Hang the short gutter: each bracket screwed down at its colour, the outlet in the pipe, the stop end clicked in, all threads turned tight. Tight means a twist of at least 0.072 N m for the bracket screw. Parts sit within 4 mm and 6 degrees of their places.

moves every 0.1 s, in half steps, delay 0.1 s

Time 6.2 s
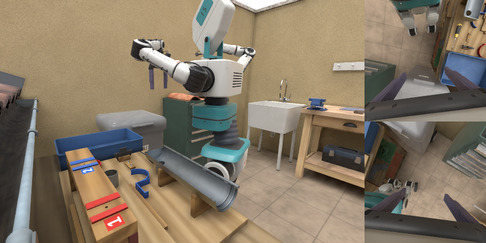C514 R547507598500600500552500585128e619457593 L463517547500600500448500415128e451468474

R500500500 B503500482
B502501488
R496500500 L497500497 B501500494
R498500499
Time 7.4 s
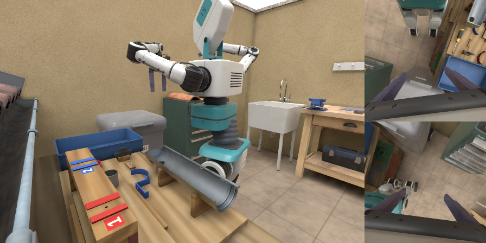C514 R552507599500600500557500582128e625456590 L461523544503600496462497408128e446471476

L457556417488432497479e469520426
L454558413486428498500e476516424
L454556413485426500460
L453554411482428501460
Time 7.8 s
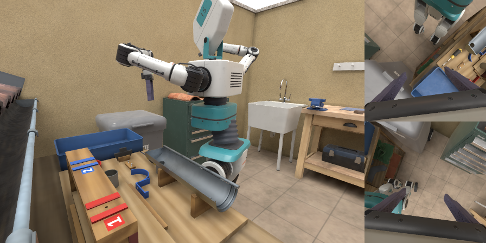C514 R552507599500600500557500582128e625457590 L451536525509599490514489402126e439476460

L454554409482430501460
L452554408480432502470
L450554409479434504469e496518442
L449556411478436506500
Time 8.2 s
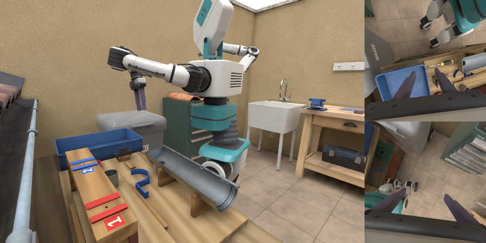C514 R552507599500600500557500582128e625457590 L440548505516597482562476426053e436481444

L448556413476436505483
L449558415475434507500
L448560417474432511500
L447562419473432512500e502518475
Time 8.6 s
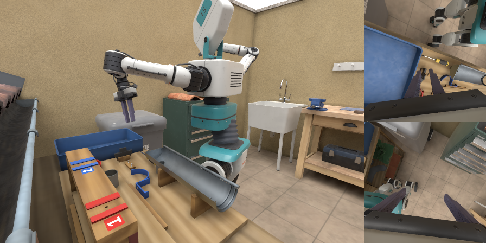C514 R552507599500600500557500582128e625456590 L429561485523594474591470471027e436487433

L447562421474434515500
L449564422473436517500
L450562424473440517500
L459550439481454514500
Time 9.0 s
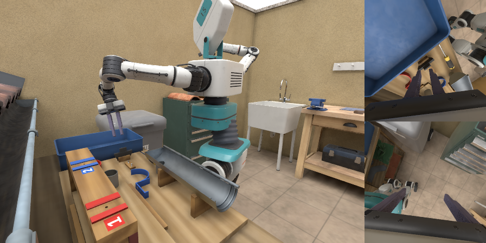C514 R552507599500600500557500582128e625456590 L417575468528591468595480526027e436492428

L468538454487468510500
L473532460488476508500e500502504
L474532463490478509500e496482520
L469534456490476509500e498480521
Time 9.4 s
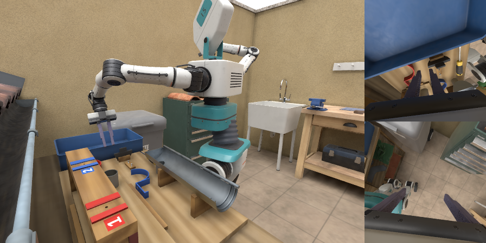C514 R552507599500600500557500582128e625457590 L409585456530589465585492553027e435494429

L463540449489476511500e497498518
L470536457492482508500
L480524470496490505500
L489512485
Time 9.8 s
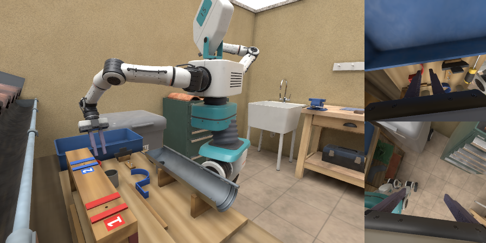C514 R552507599500600500557500582128e625456590 L403592446531588464576500565027e435496431

hold
L500500500
hold
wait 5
L503514497
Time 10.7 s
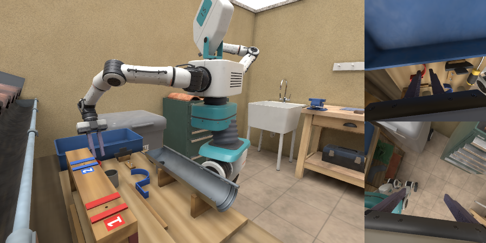C514 R552507599500600500557500582128e625456590 L403593446530588464576500564027e435496431

L506528496
Re500500500 L507532494e501526494
L505532493
L505530493
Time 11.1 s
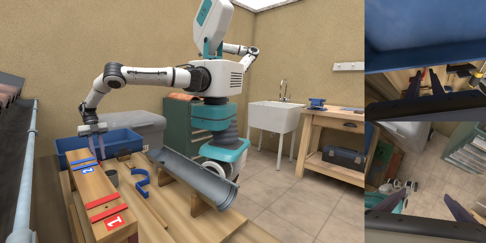C514 R552507599500600500557500582128e625456590 L404598445530588464577500564027e435499431

L503524497
L503512499
hold
hold
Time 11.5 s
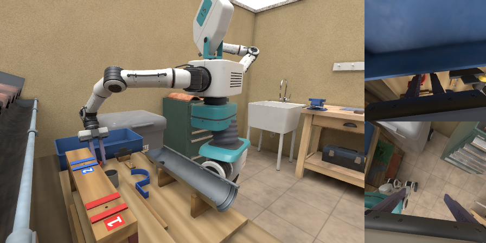C514 R552507599500600500557500582128e625456590 L404603444530588464576500564027e435502431

L500500500500500500473
hold
hold
hold
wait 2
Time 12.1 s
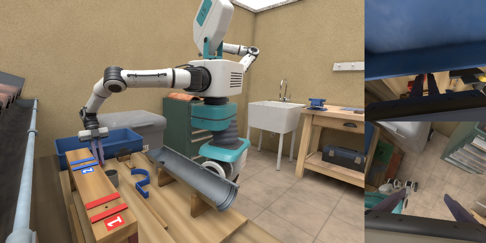C514 R552507599500600500557500582128e625456590 L404603444530588464576500564006e435502431

hold
hold
L499480497
Re500500500 L501458498500502500500e502466490
L503440497507506499500e510460467
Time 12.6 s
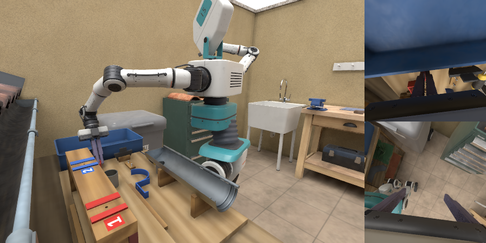C514 R552507599500600500557500582128e625456590 L404599444530589464577500564005e435499429

L507432494514514497500e518478438
L513432486529528499500e538494395
L518434477543544501500e563500366
L522438474550552506500
